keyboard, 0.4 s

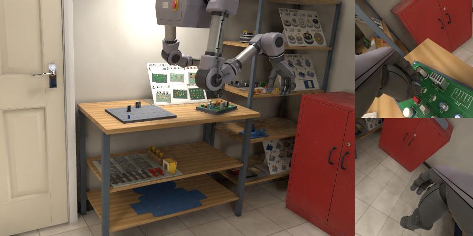R 453 281 1518, -15 98 -15, 85 21 49, 60, tips 15 9 125, 24 84 126, 5 84 125, -14 85 122, -36 84 110. L 293 458 2227, 4 100 -5, -92 2 -39, 4, tips 15 -38 123, 21 -58 125, 5 -56 125, -12 -43 56, -28 -40 51. Base. Camera 564, 2 27 96, 100 -6 0

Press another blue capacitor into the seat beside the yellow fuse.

L> d8 f15 w11 i2 e2 l1 x4
